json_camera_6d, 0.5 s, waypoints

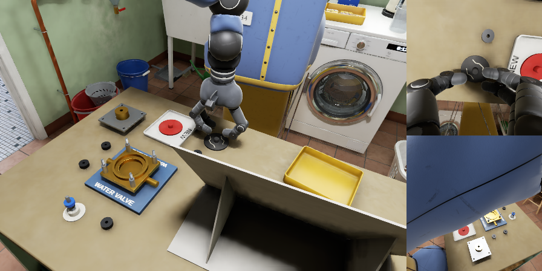R 42 -9 790, -3 75 66, -88 -33 33, 28, tips 0 -26 159, 15 24 160, -15 25 160. Camera 552, 3 -75 -66
{"arm": {"position": [0.042, -0.009, 0.790], "rotation": [-0.466, 0.578, -0.670, -0.884, -0.326, 0.334], "gripper": 0.028, "thumb": [0.000, -0.026, 0.159], "index": [0.015, 0.024, 0.160], "middle": [-0.015, 0.025, 0.160]}}

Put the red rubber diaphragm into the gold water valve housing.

{"arm": {"position": [0.009, -0.075, 0.751], "rotation": [-0.059, 0.662, -0.747, -0.998, -0.064, 0.022], "gripper": 0.028, "thumb": [0.000, -0.026, 0.158], "index": [0.015, 0.025, 0.160], "middle": [-0.015, 0.025, 0.160]}}
